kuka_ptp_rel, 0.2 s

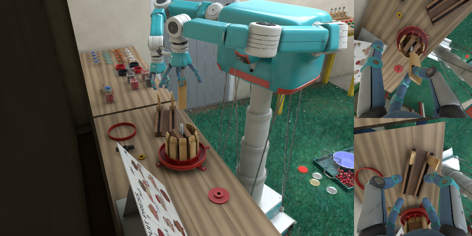R joints 45 89 -64 127 -100 70 120, 322 -384 1020, 0 1 -100, -35 94 1, 60, tips 0 -36 123, 37 0 123, 0 37 123, -37 0 123. L joints 100 15 -74 70 -82 91 -38, 445 -55 1186, 1 0 -100, -40 -91 -1, 2, tips 0 7 123, 76 0 122, 0 -8 123, -76 0 122. Torso joints 601. Base. Camera 1068 738 1664, -51 -68 -53, -78 62 -3

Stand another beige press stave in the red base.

R: PTP_REL {A1 0.00, A2 -0.06, A3 -0.01, A4 0.27, A5 -0.18, A6 0.10, A7 0.35}
R: GRIP(59.5)
L: PTP_REL {A1 -0.14, A2 0.33, A3 0.04, A4 0.49, A5 -0.05, A6 -0.10, A7 -0.35}
L: GRIP(0.0)
SET_base({forward 15.1, left 3.6, turn_left -5.15})
